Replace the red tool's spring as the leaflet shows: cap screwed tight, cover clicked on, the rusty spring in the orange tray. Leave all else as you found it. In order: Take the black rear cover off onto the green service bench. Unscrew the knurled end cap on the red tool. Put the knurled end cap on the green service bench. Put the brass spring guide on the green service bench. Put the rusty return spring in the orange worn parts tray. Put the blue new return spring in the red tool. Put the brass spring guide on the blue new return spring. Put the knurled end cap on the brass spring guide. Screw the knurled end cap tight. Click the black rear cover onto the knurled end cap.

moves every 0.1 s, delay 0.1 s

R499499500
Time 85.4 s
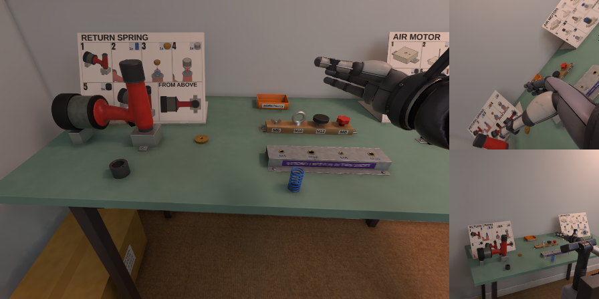C535 R542523340422488561557526578081t513490603i518589604m503590605r489590602e605555243 E504535

hold
R499496500e500497500
R499492500e500493500
R499488500e500488500
R499484500e500484500
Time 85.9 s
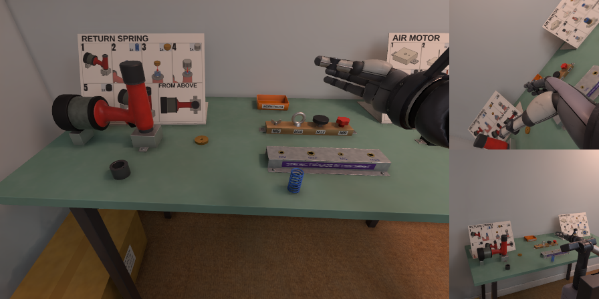C535 R542523340422488561557526578081t513490603i518589604m503590605r489590602e605555243 E504535

R499480500e500480500
R499475500e500477500
R499471500e500474500
R499467499e499471500
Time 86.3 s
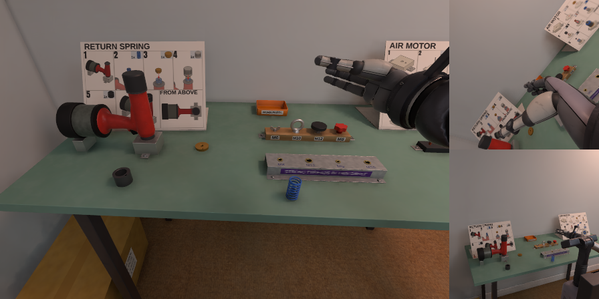C535 R542523340422488561557526578081t513490603i518589604m503590605r489590602e605556243 E504535

R499468499e499471500
R498471499e500472500
R499472500e500472500
R499471500e500472500
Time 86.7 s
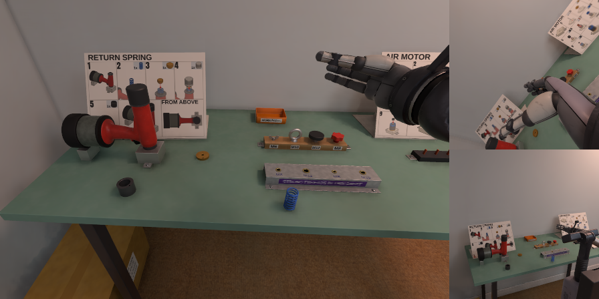C535 R542522340422488561557526578081t513490603i518589604m503590605r489590602e604555243 E504535

R499472500e500473500
R499472500e500473500
R498472500e500473500
R499472500e500473500
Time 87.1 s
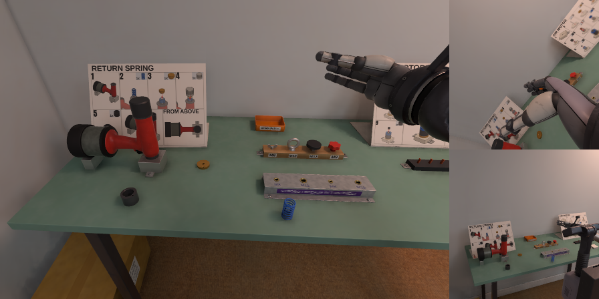C535 R542521340422488561557526578081t513490603i518589604m503590605r489590602e604555243 E504535

R499473500e500474500
R499474500e500475500
R499475500e500475500
R499474500e500475500
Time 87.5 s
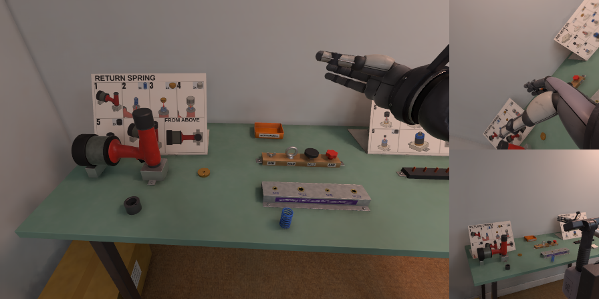C535 R542521340422488561557526578081t513490603i518589604m503590605r489590602e604555243 E504535

R498474500e500474500
R498474500e500474500
R499474500e500474500
R499473500e500474500
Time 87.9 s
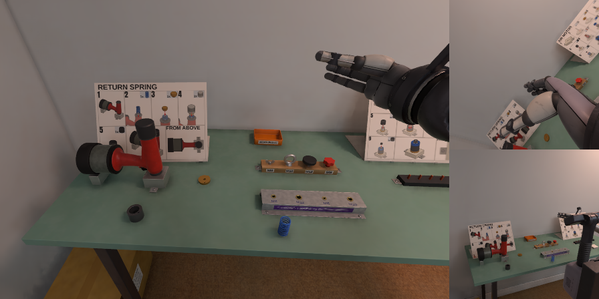C535 R542521340422488561557526578081t513490603i518589604m503590605r489590602e604555243 E504535

R499473499e500474500
R499473499e500474500
R498474500e501474500
R499472500e500473500
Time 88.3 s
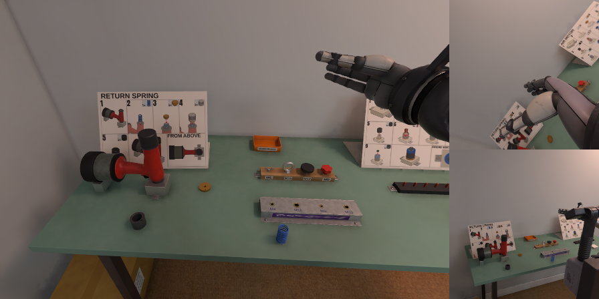C535 R542521340422488561557526578081t513490603i518589604m503590605r489590602e604555243 E504535

R499473500e500473500
R499471500e500473500
R498473500e500473500
R498472500e500473500
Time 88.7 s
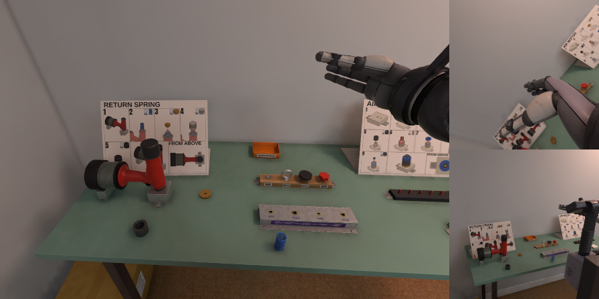C535 R542521340422488561557526578081t513490603i518589604m503590605r489590602e604555243 E504535

R498472500e500473500
R499473500e500474500
R499474500e500475500
R499474500e500475500
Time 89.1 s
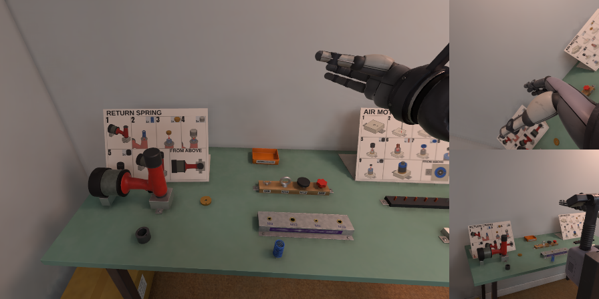C535 R541521340422488561557526578081t513490603i518589604m503590605r489590602e604555243 E504535

R499474500e500475500
R499475499e501475500
R498472499e500473500
R499473500e500473500
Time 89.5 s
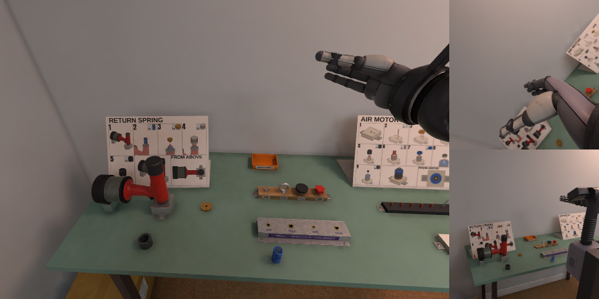C535 R542522340422488561557526578081t513490603i518589604m503590605r489590602e604555243 E504535

R498472500e500473500
R499473500e500473500
R498474500e501474500
R499476500e501475499
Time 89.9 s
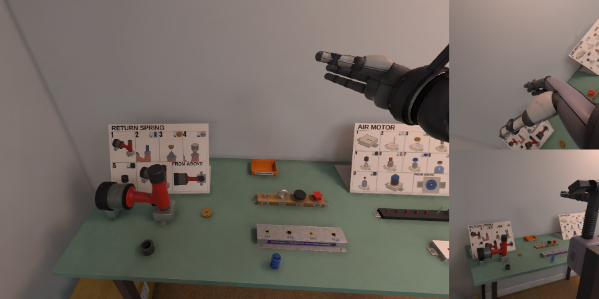C535 R542522340422488561557526578081t513490603i518589604m503590605r489590602e604555243 E504535

R498480500e502478499
R499485500e501483499
R499490500
R499494500
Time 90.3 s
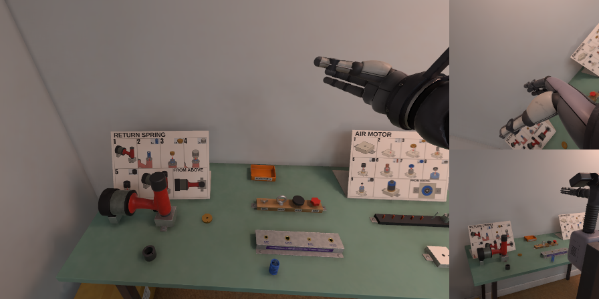C535 R542523340422488561557526578081t513490603i518589604m503590605r489590602e605556243 E504535

hold
hold
hold
hold
B502500503
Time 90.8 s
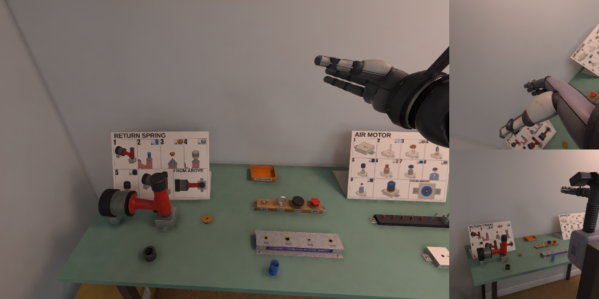C535 R542523340422488561557526578081t513490603i518589604m503590605r489590602e605555243 E504535

B508501511
B517502524
B526504538
B535505551
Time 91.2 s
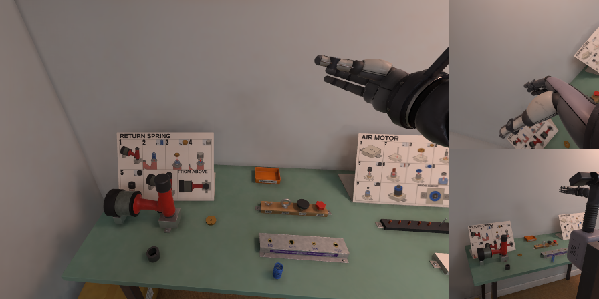C535 R542522340422488561557526578081t513490603i518589604m503590605r489590602e604555245 E504535

B542506560
B546507567
B549509572
B551509575
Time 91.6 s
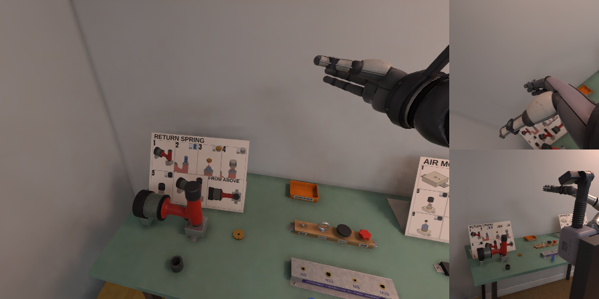C535 R541523340422488561557526578081t513490603i518589604m503590605r489590602e604555243 E504535

B551509574
B548508571
B544507565
B538506556
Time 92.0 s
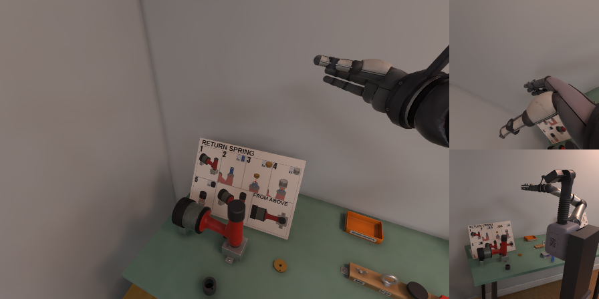C535 R541523340422488561557526578081t513490603i518589604m503590605r489590602e604554242 E504535

B531505545
B522503532
B513502519
hold
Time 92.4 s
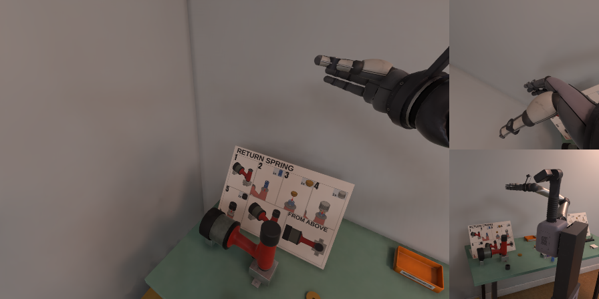C536 R541523339422488561557526578081t513490603i518589604m503590605r489590602e605555241 E504535

hold
hold
hold
hold
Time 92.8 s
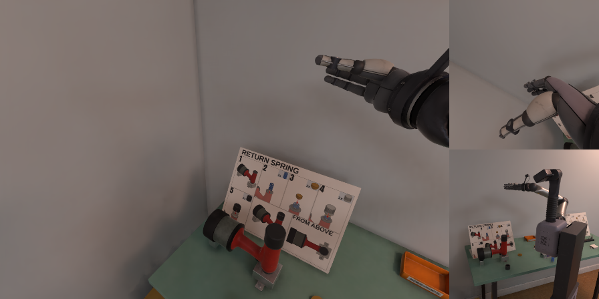C535 R542522340422488561557526578081t513490603i518589604m503590605r489590602e605555243 E504535

hold
hold
hold
E495503
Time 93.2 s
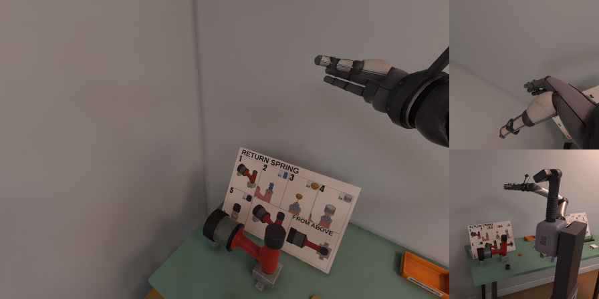C535 R542523340422488561557526578081t513490603i518589604m503590605r489590602e605555243 E504535

E474514
E442531
E409548
E387560
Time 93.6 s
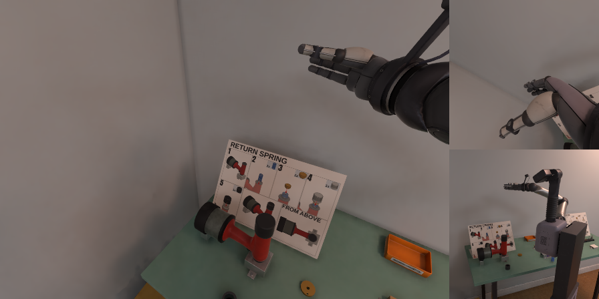C538 R531522343416488553549526583081t513490603i518589604m503590605r489590602e603554253 E499538

E381563
E394556
E424540
hold
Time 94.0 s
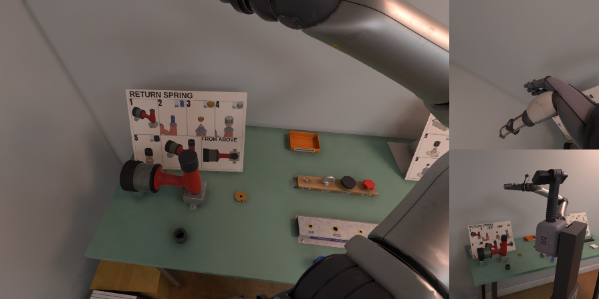C553 R476517347401488509505526596081t513490603i518589604m503590605r489590602e581549300 E471552

hold
hold
hold
hold
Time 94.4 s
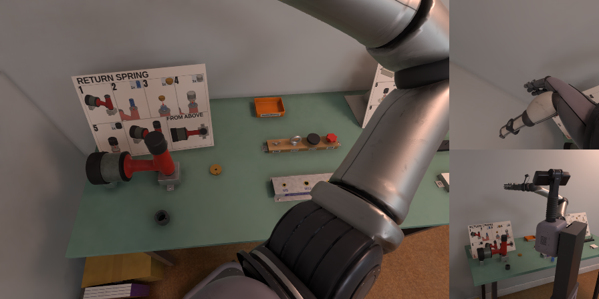C557 R460516343401488495492526596081t513490603i518589604m503590605r489590602e571548311 E463557

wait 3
Ri501500500r500493501
Rm501500500r500468497
Ri502500500m502500500r501447475
Rr502455458
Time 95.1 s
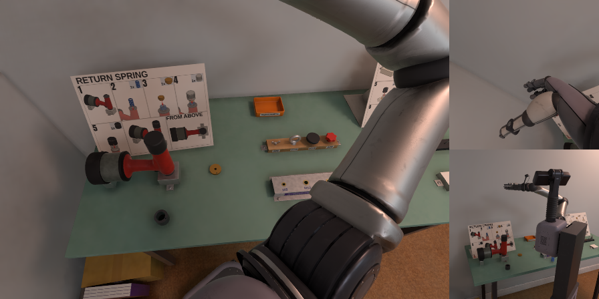C557 R459516343401488494491526596081t513490603i519589604m504590605r489568602e570548311 E463557

Rr501477462
Rr501495479
hold
Rr501500495
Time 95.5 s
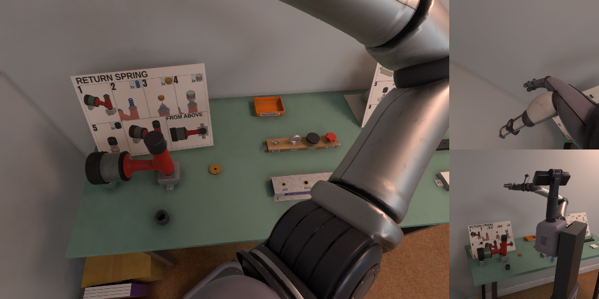C557 R459516343401488494491526596081t513489603i520589604m505590605r491533560e570548311 E463557

R498506500500501498500
R497517501501502495500
R496533502501503491500t500501500i500499500m500499500r500500499
R495548503502504487500
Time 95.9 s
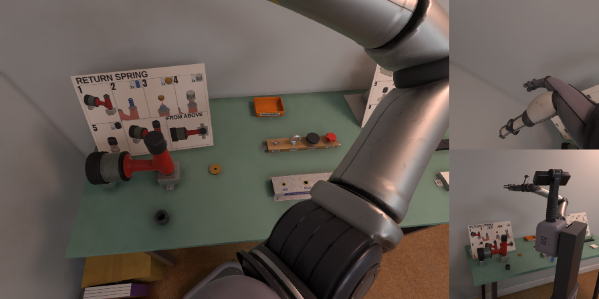C557 R459519344400491496493526596081t513489603i520589604m505590605r492534556e570548312 E463557

R495559503502505483500t500503501i500497501m500498500
R494565502502506481500t500501501i500499501
R495567502502506479500t500502501m500498500
R495568501503507479500
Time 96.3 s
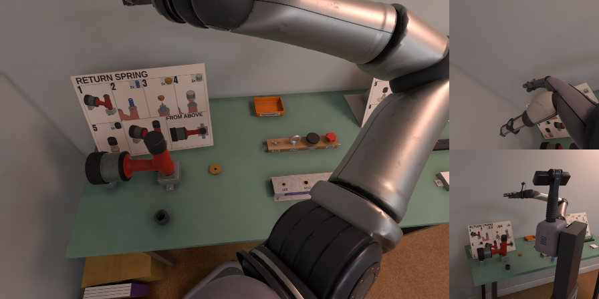C557 R458538345400510501504524597081t513492604i520587605m505588605r492533556e571550312 E463557

R496569500503507478500t500504501i500499500
R497568499503507477500t500511502i500496501m500496500r500500498
R498568498502507477500t500504501i500499500m500497500r500500499
R499568497502507478500t500514502i500496501m500492501r500501498
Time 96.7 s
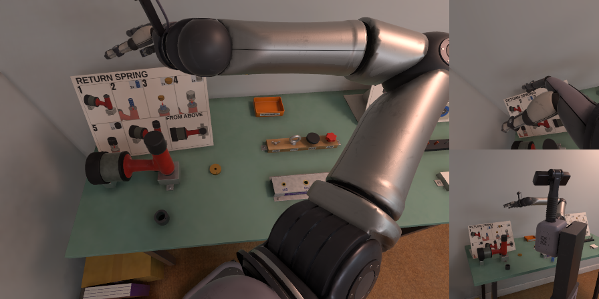C557 R457562346406534510517519597072t513498606i519582607m505585605r492534555e568550314 E463557

R501569495502507480500t500495499i500504499m500501500r500500501e478497512
R502569493502506482500m500502500
R504569491502505483500
R505568490502505483500
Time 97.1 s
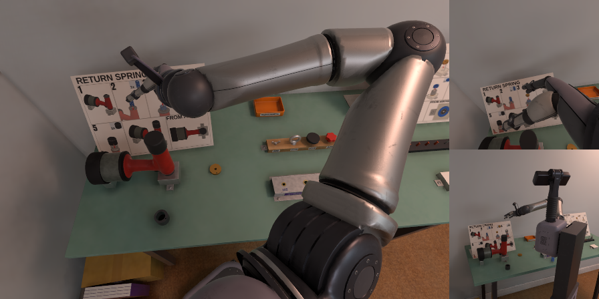C557 R458586345417553517528512595075t513497605i519584606m505584606r492534555e562548318 E463557

R507565488502505484500
R508562486502505484500
R509553486502504486500
R508542487502504488500
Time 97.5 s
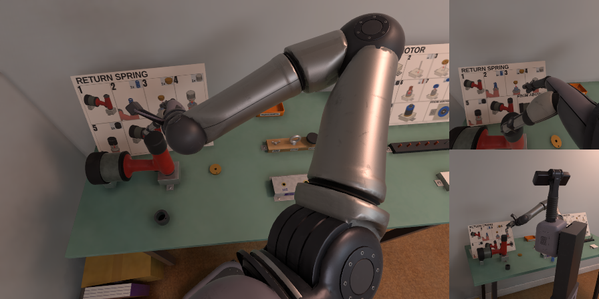C557 R460608341430567523534504594078t513495605i519585606m505585605r492534555e551548323 E463557

R506527491501503492500
R503515494
hold
R500501498500500499500
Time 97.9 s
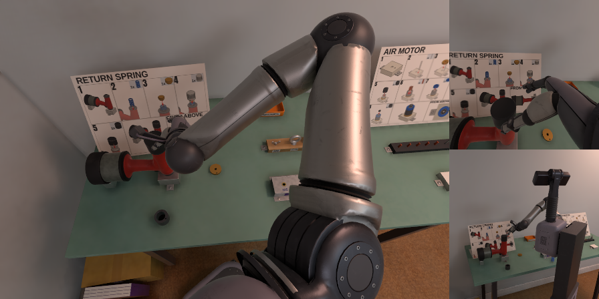C557 R463617339436573526538500593078t513494605i519585606m505585605r492534555e543549325 E463557

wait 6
R499499499
hold
hold
R492506498t500503500i500498500m500496500
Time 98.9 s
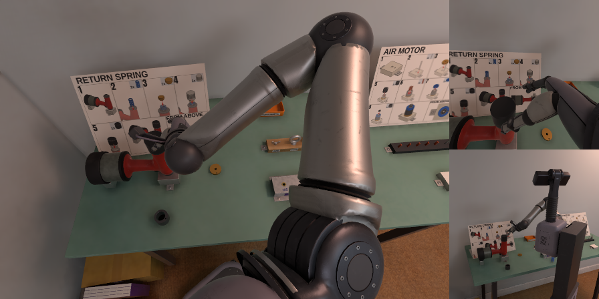C557 R463617339437573526537500593078t513494605i519585606m505585605r492534555e542549325 E463557

R485513498t500504500i500498500e479508506
R480517499m500496500
R481518500499501501500t500503500i501502499m500496500
R483516502499501501500
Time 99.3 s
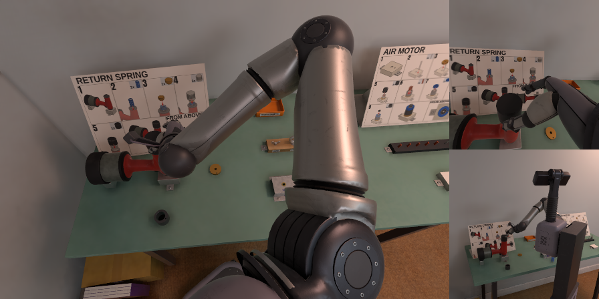C557 R458621339437573526538500593069t513498605i519579607m505581605r492534555e537551327 E463557

R487514502499501501500t500506500m500494500
R491509502t500510500i500508498m500488500
Rt500510500m500488500
Rt500510500
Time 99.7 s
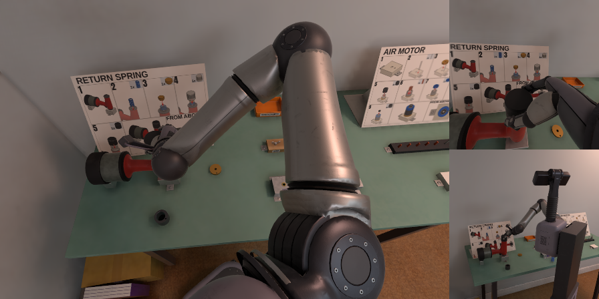C557 R454626340436573526539501592059t513506605i520583606m505572606r492534555e531554328 E463557

R498500498501499499500t500509499m500502499
Rt500506499i500496501m500495499
R498500498501499499500t501523496i499486503m500485497r500500498
R499500499501499500500t503537488i499477503m500475493
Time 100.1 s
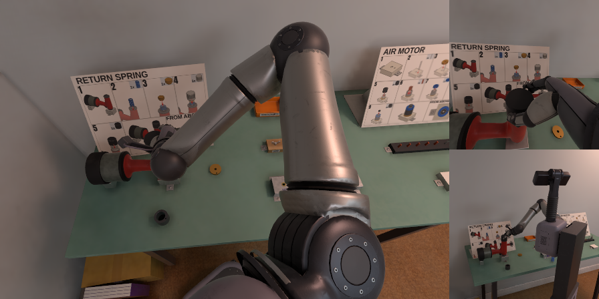C557 R454626340437573526538500592055t513511604i520584606m505573605r492534555e530554328 E463557

Rt504541485i499478502m500473492r500500497
Rt504542482i499483499m499469490
Ri499483498r500500498
Ri499485498r500500498
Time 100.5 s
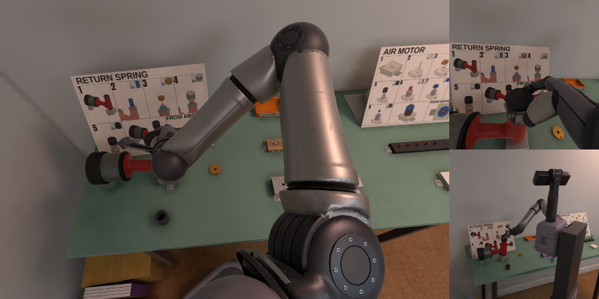C557 R454626340437573526538500593046t514513605i519572608m504572605r492534552e530554328 E463557

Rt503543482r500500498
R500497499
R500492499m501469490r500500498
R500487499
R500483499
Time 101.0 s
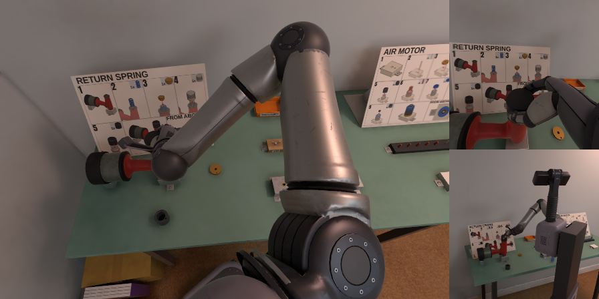C557 R454626339437573526537500593046t513514605i519572607m504572605r492534550e530553328 E463557

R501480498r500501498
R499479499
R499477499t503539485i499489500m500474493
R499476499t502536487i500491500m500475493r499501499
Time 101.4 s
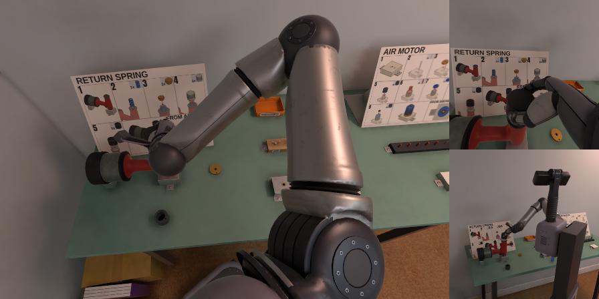C557 R454620340437573526537500593046t513513605i519572607m505572605r492534548e532550327 E463557

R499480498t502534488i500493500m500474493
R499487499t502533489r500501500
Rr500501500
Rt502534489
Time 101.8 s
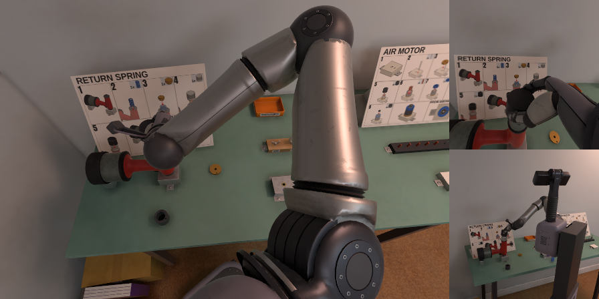C557 R454613340437573526537500593046t513514604i520572607m505572605r491535547e535547326 E463557

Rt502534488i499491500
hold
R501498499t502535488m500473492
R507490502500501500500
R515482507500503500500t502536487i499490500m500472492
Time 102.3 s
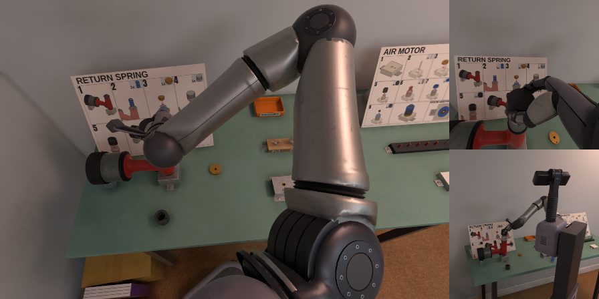C557 R454613340437573526537500593046t513514604i519572607m505572605r491536547e535547325 E463557

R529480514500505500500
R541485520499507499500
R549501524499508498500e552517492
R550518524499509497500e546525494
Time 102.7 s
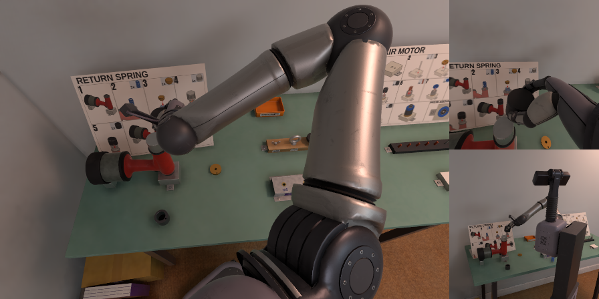C557 R464607345438573529543500590046t513514604i519572607m505572605r491536547e546546323 E463557

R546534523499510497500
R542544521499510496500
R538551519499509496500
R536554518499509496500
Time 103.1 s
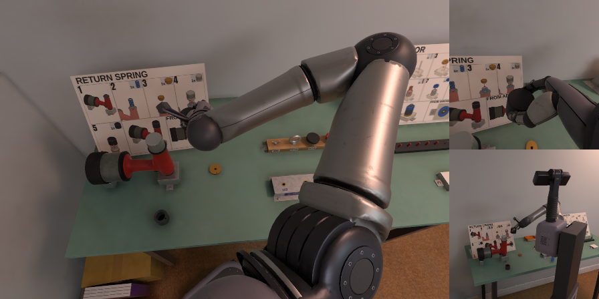C557 R480618353444576534552500585046t513514604i519572607m505572605r491536547e558554322 E463557

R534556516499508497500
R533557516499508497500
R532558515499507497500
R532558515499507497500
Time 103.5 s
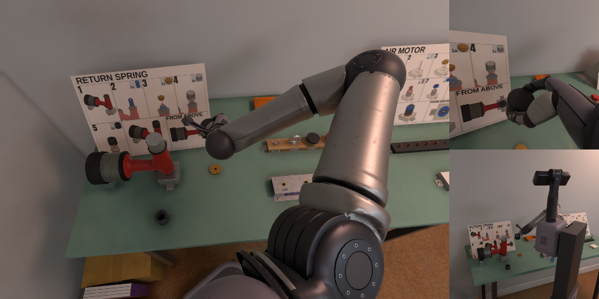C557 R491637359450578538560499580046t513514604i519572607m505572605r491536547e560561323 E463557

R532558515499507497500
R531556515499507497500e489524507
R529552514499506497500
R525546512499505497500
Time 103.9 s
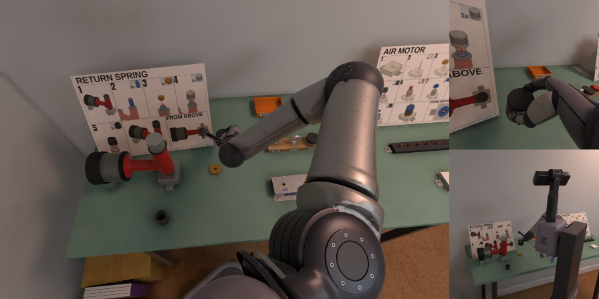C557 R502656364456580541566498575046t513514604i519572607m505572605r491536547e557568325 E463557

R518537508499504498500
R511529505
R505522502
R502518500
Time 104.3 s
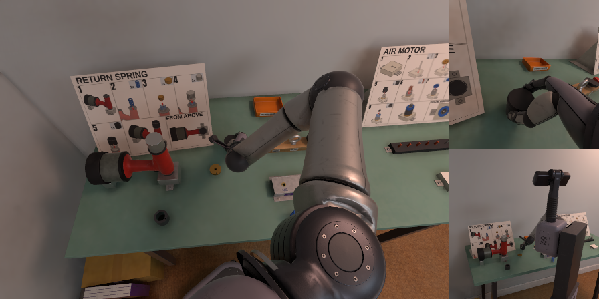C557 R508669367459581542569497573046t513514604i519572607m505572605r491536547e553574327 E463557

R501512499
R500507499t501528492i499493500m500478495
Rt500510498i500498500m500492499
Rt500499500i500501500m500501500
